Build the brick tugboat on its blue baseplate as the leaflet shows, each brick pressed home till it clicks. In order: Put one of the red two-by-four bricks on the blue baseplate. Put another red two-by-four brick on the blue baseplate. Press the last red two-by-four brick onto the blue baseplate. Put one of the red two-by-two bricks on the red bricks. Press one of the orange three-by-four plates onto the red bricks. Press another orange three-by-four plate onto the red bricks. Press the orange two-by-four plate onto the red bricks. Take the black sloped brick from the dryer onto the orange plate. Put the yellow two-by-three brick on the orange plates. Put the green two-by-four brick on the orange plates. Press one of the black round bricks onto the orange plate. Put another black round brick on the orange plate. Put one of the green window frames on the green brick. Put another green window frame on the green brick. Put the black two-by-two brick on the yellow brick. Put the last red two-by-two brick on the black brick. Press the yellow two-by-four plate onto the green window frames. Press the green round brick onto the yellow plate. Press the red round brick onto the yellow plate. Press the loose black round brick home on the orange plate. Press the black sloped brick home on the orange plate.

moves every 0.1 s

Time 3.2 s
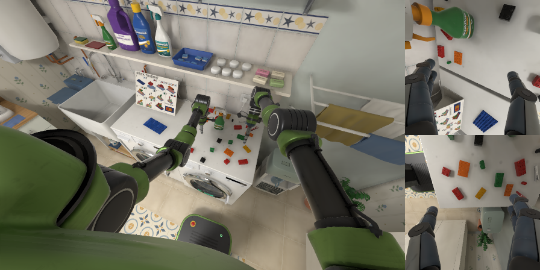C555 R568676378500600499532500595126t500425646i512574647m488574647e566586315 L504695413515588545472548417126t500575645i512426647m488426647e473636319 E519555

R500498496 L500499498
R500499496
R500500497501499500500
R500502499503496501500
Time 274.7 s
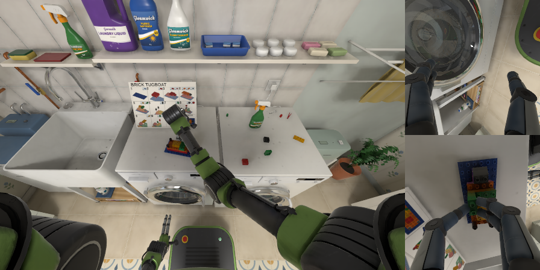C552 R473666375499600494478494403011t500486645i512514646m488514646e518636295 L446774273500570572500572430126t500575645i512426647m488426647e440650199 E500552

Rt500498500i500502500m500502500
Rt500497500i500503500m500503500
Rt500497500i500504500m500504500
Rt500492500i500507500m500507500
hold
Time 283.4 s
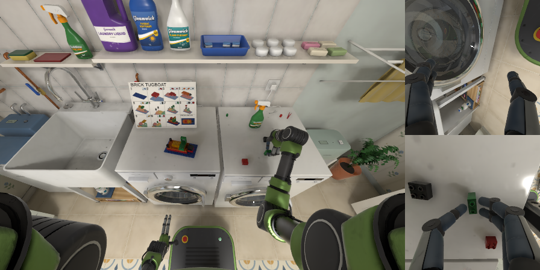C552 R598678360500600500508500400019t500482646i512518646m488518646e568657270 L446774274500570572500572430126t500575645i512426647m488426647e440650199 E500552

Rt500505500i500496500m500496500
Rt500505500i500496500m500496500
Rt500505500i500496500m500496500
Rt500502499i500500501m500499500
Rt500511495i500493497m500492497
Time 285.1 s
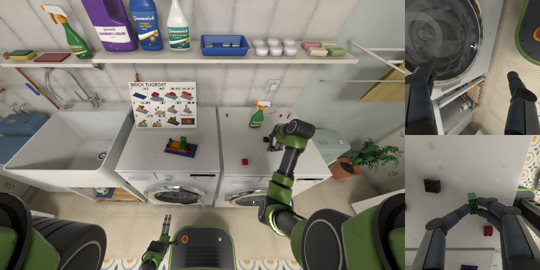C552 R598667360500600500508500400009t500489644i512515646m488515646e569655274 L446774274500570572500572430126t500575645i512426647m488426647e440650199 E500552

R500499499
hold
R500492499
R500478499
R500472499
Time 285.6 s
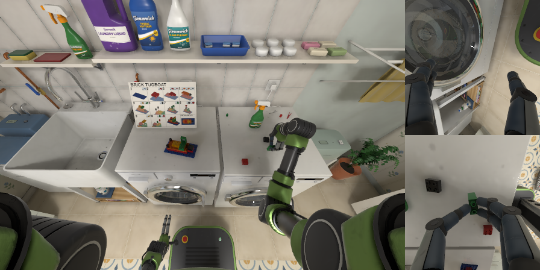C552 R598666360500600500508500400009t500489644i512515646m488515646e570655276 L446774274500570572500572430126t500575645i512426647m488426647e440650199 E500552

R500479499
hold
R499497499
hold
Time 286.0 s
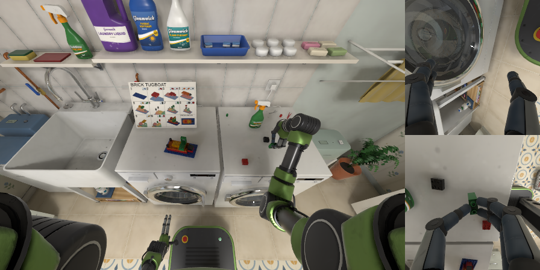C552 R598659360500600500508500400009t500489644i512515646m488515646e571653278 L446774274500570572500572430126t500575645i512426647m488426647e440650199 E500552

Rt500523488
B500503502
B501512506
R499499499 B503526513
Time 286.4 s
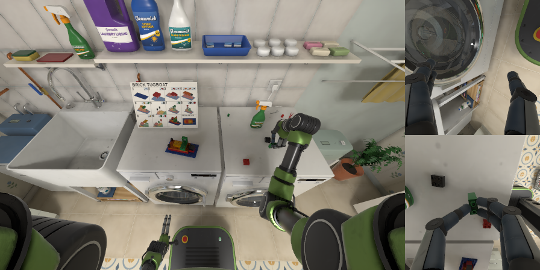C552 R597660360500600500508500400009t500489644i512515646m488515646e570653278 L444774274499569572499572431126t500575645i512426647m488426647e439650199 E500552

B504540520
B504552526
B505560530
B505564533
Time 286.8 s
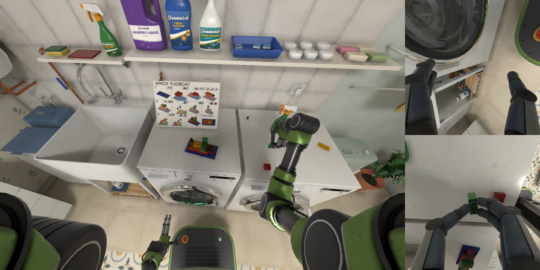C552 R597659360500600500508500400009t500489644i512515646m488515646e575653277 L446774273500570572500572430126t500575645i512426647m488426647e443650199 E500552

B505565534
B504562532
B505556529
B504547524
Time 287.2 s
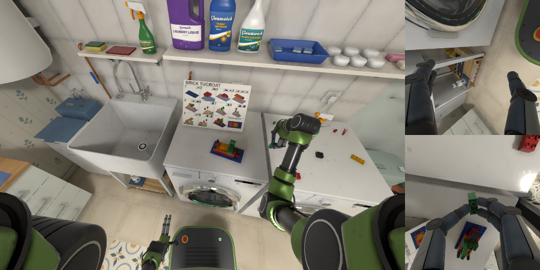C552 R598659360501600500508500400009t500489644i512515646m488515646e575653277 L446774273500570572500572430126t500575645i512426647m488426647e443650199 E500552

Ri500477489m500477489 B503536518
B502522511
hold
hold
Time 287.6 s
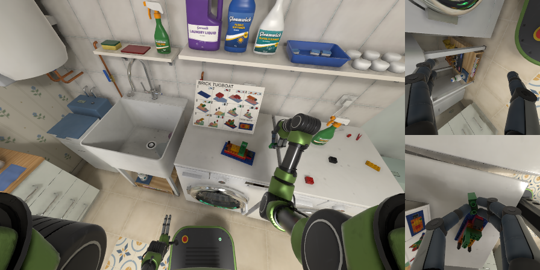C552 R599659360501600500508500400009t500489644i512515646m488515646e573653278 L447774273500570572500572430126t500575645i512426647m488426647e441650199 E500552

hold
hold
R497498499500499500500
Rt500522489
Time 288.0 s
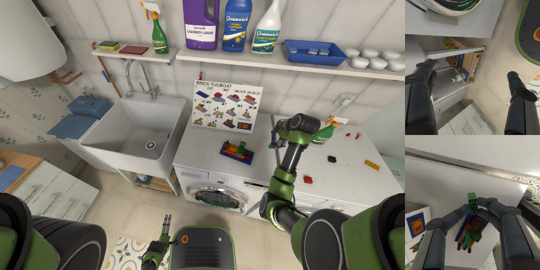C552 R598659360500600500509500400009t500489644i512515646m488515646e571653278 L445774273500570572500572430126t500575645i512426647m488426647e440650199 E500552

hold
hold
hold
R486493495500498500500
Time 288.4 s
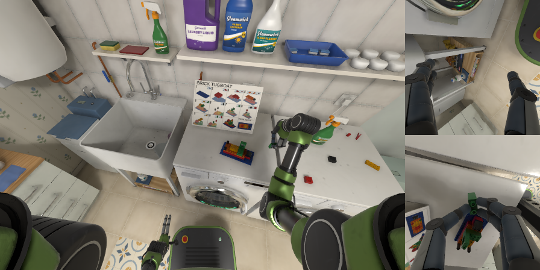C552 R598659360500600500509500400009t500488644i512515646m488515646e571653278 L445774274500570572500572430126t500575645i512426647m488426647e440650199 E500552

R472487491500494500500
R469486490500480500500
R477491492500466500500
R487495495501455500500
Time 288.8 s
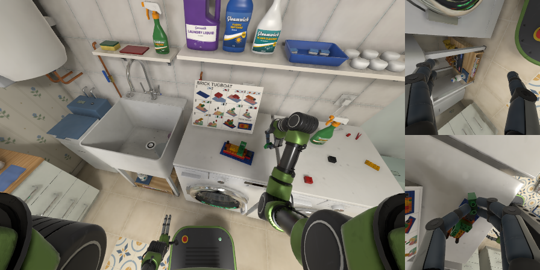C552 R589656357501600500534499406009t500488644i512515646m488515646e570654278 L446774274500570572500572430126t500575645i512426647m488426647e440650199 E500552

R492498497503452499500
R494498497511453498500
R494498496519456498500
R493498494526458497500
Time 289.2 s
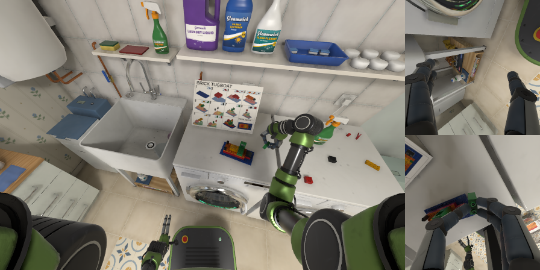C552 R586655356500599514578509438009t500488644i512515646m488514646e571654277 L445774273500570572500572430126t500575645i512426647m488426647e440650199 E500552

R492498494529461495500
R492499494531463491500
R492499495532465487500
R492500496531468480500
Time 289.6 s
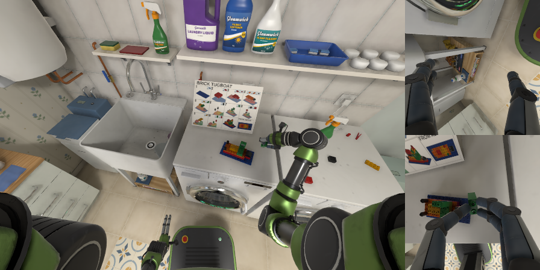C552 R584655356498588548597513482009t500488644i512515646m488514646e569658266 L445774274500570572500572430126t500575645i512426647m488426647e440650199 E500552

R493500497529470474500
R493500497525473468500
R494500497521474464500
R494501497517476461500
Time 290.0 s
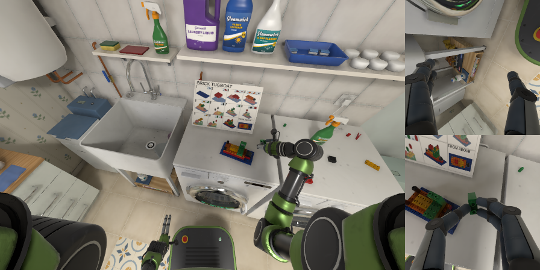C552 R582655356507569572596477513009t500488644i512515646m488514646e563661256 L446774274500570572500572430126t500575645i512426647m488426647e440650199 E500552

R495501498513476458500
R496501498509477457500
R497500499505476456500
R497500499501476456500
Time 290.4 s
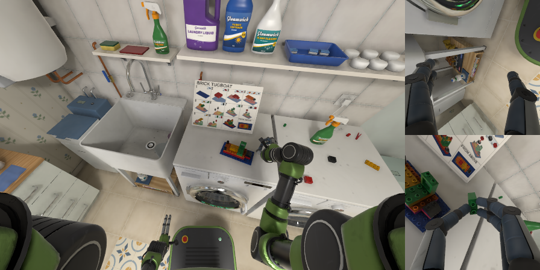C552 R581655356517554582566432531009t500488644i512514646m488514646e558661249 L446774274500569572500572431126t500575645i512426647m488426647e440650199 E500552

R497500499498476456500
R497499499496477456500
R498499499495477457500
R498499499492477457500
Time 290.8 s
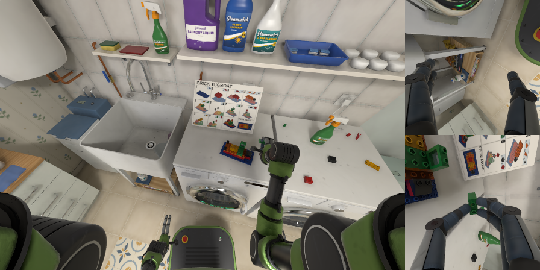C552 R580655355519548586514412546009t500488644i512514646m488514646e557662247 L446774274500570572500572430126t500575645i512426647m488426647e440650199 E500552

R498499499489476458500
R498499499485476459500
R498499500482477460500
R498499500480477461500
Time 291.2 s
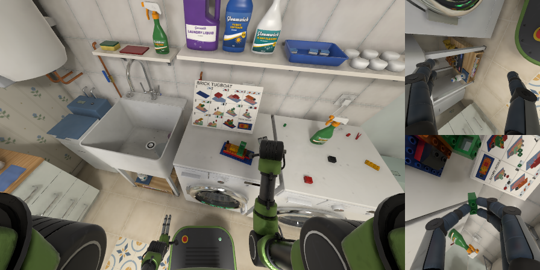C552 R580654355520553582459428556009t500488644i512514646m488514646e556661249 L446774274500569572500572431126t500575645i512426647m488426647e440650199 E500552

R497498500479477461500
R497498500476477464500
R496498501473477466500
R496497501469476470500
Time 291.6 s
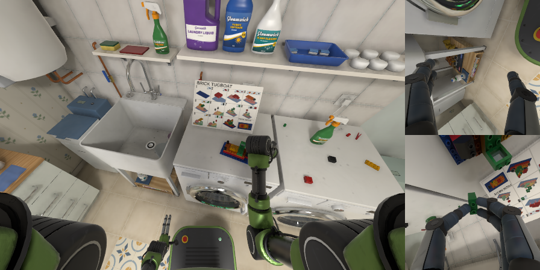C552 R579654355523567571421471554009t500488644i512514646m488514646e555661254 L446774274500569572500572431126t500575645i512426647m488426647e440650199 E500552

R496498501466475473500t500522490i500477488m500477489
R495498501465473479500
R495498501464471485500
R494497501465468492500
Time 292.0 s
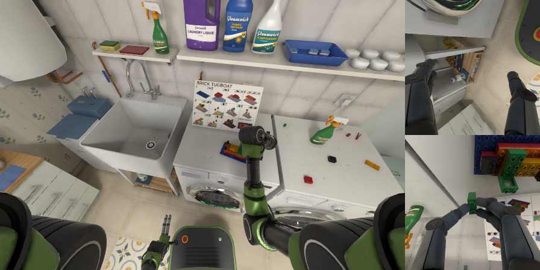C552 R577654355522586547405509529009t500487645i512513645m488513646e554659264 L446774274500570572500572430126t500575645i512426647m488426647e440650199 E500552

R495497501466465498500t500524488i500479490m500479490
R495497501469462502500
R495498501471460505500
R494498501475457506500
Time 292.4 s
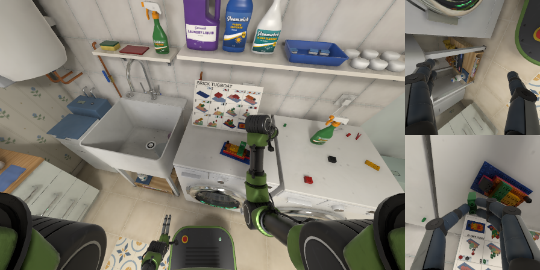C552 R575654355506598518402509481009t500487645i512513645m488513645e555656274 L446774274500570572500572430126t500575645i512426647m488426647e440650199 E500552

R494498501477456507500
R494499500481454506500
R493498500485453505500
R492499500490452503500
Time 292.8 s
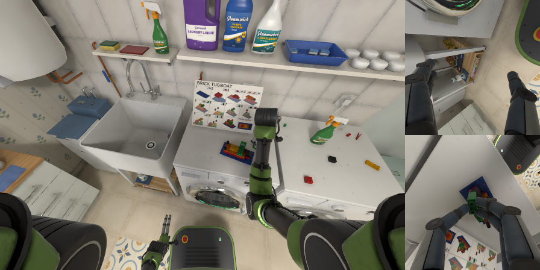C552 R572654355495600495427494432009t500487645i512513645m488513645e558654281 L446774273500570572500572430126t500575645i512426647m488426647e440650199 E500552

R488499500495454502500
R471501499498466501500
R455505499500480501500
R452515499
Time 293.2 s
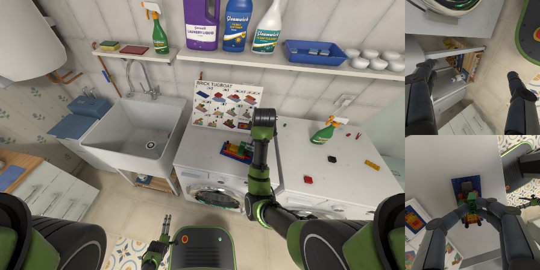C552 R562655356497600491457490410009t500487645i512513645m488513645e556654280 L445774274500570572500572430126t500575645i512426647m488426647e440650199 E500552

R462523499
R479520499
hold
hold
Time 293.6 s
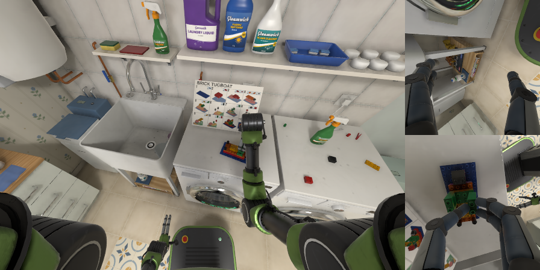C552 R555661355497600491458490410009t500487645i512513645m488513645e554655276 L446774274500570572500572430126t500575645i512426647m488426647e440650199 E500552

hold
hold
R499503498504499499500t500525487i500480491
R499506497508498497500
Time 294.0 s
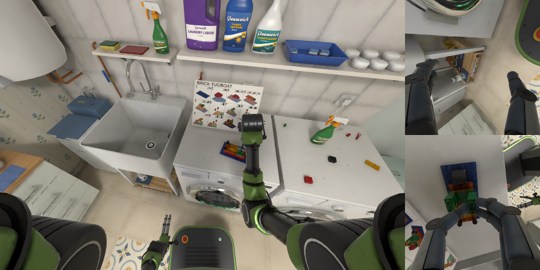C552 R554661355497600493458492410009t500487645i512513645m488513645e554656276 L446774273500570572500572430126t500575645i512426647m488426647e440650199 E500552

R499509495510498496500
R499508496509499497500
R499506497
hold
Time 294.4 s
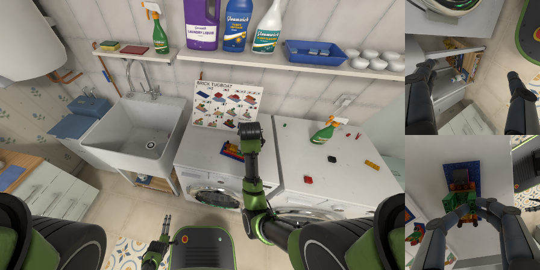C552 R554664355501600502459502409009t500487645i512513645m488513645e553658268 L446774274500569572500572431126t500575645i512426647m488426647e440650199 E500552

hold
hold
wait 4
R501500499
hold
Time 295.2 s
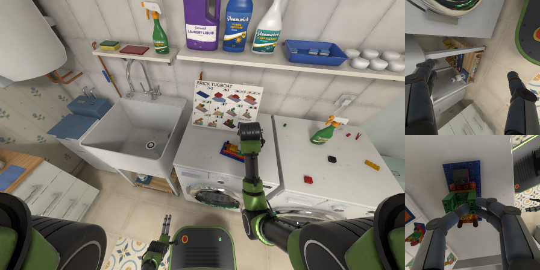C552 R554664355501600502459502409009t500487645i512513645m488513645e554658267 L446774274500570572500572430126t500575645i512426647m488426647e440650199 E500552

hold
R500501499501500500500
R500503499502500500500
R500505499
R500506499
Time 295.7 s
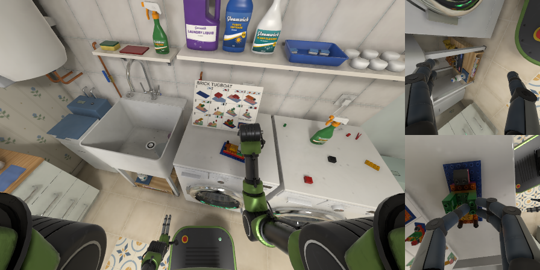C552 R554665355501600504459504409009t500487645i512513645m488513645e554659266 L446774274500570572500572430126t500575645i512426647m488426647e440650199 E500552

R500508499
R500510500
R500512500
R500513500
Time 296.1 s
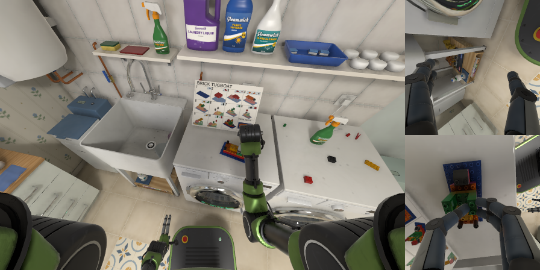C552 R555665355501600505459505409009t500487645i512513644m488513645e554659266 L446774274500569572500572431126t500575645i512426647m488426647e440651200 E500552

Rt500527484i500482493m500481492
R500510500
R500506500
R500502500
